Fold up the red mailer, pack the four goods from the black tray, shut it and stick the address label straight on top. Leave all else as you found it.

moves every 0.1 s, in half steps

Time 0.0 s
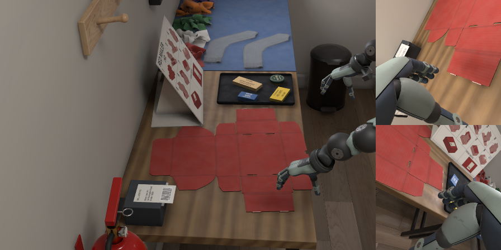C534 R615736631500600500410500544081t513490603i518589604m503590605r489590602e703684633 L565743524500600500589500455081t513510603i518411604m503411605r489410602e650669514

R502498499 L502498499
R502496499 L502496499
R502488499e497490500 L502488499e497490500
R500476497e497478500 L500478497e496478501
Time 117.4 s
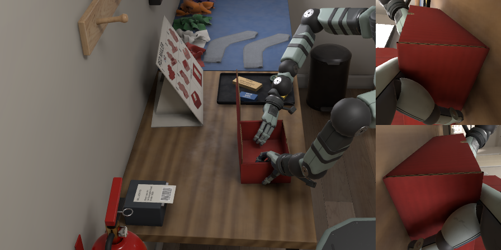C534 R549768618443580480499476403074t515497604i518583605m503583605r489583602e606700704 L547768571445582518499521402064t513498605i517421606m503422606r490423603e587675506

L500526503515502506500t500504499r500496499
L500526503509500505500
L501528502505500506500
L501528504
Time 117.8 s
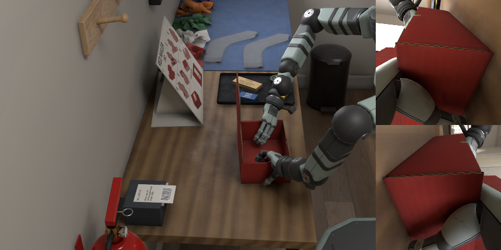C534 R549768618443580480500476403074t515497604i518583605m503583605r489583602e606700704 L547768572445580525498529404070t513502604i517420606m503420605r490419602e588679505

L501528504
L501528504496500505500
L501528502495500506500
L500526500
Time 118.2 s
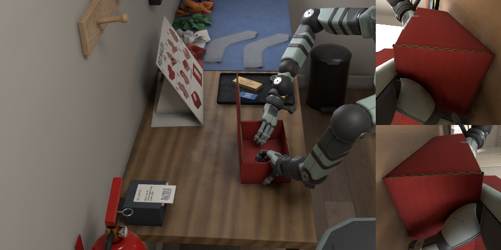C534 R549768618443580480500476403074t515497604i518583605m503583605r489583602e606700704 L547768573446580524498528404070t513502604i517420606m503420605r490419602e587678506

hold
hold
R501496504504502502500 L500514497498498507500
R506476508508504501500e509488511 L499502496492498506500
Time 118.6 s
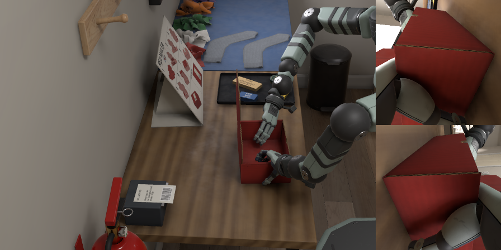C534 R549767619443581483499478402073t515497604i518583605m503583605r489583602e606700705 L547768572446581522498525403070t513502604i517420606m503420605r490419602e587678506

R514444512515502496500 L499490496490500507500t500500501
R523416517519500488500 L502474493492500506500
R524408524518506481500t498498501 L515444486489500499500
R522416531516512475500t498504501i500497500m500498500r500499500 L524418479481500489500t500499500
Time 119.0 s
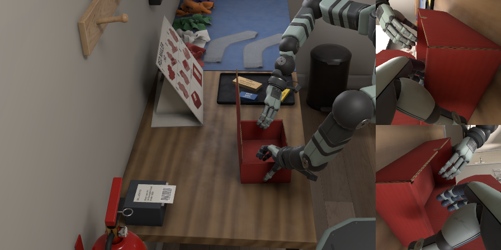C534 R553751623452587494494490401075t514495604i518583605m503583605r489583602e608688708 L548760570446583515498517401070t512502605i517420606m503420605r490419602e589668506

R516440543512516470500t498504501i500499500m500499500r500496500 L524410472480496480500
R511466554506516468500t499513501i500495501m500498500 L518420468480490475500e548398506
R502486564500518467500t499500500i500498500r500499500 L511440469486484473500e542426505
R495494572497518467500t500502500i500497500m500498500r500499500 L505458474492480473500
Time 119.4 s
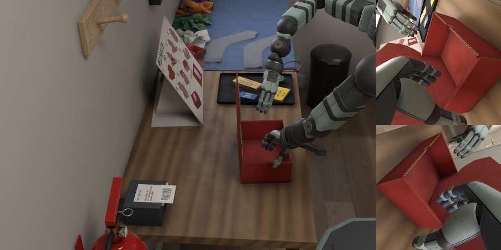C534 R555744636474596502481497402064t512503605i517578606m503581605r489580602e611679711 L552745563462592501508505400069t513502605i517420606m503420605r490419602e598647506

R491498577496518465500t501511500i500492500m500495500 L500472480500480474500
R491500580494520466500t500497499i501500500m500499500 L498480484506480475500
R491502583496520472500t500496499i500502500m500499500e515504513 L499486486508478474500
R492502587496520478500 L499486486508476474500
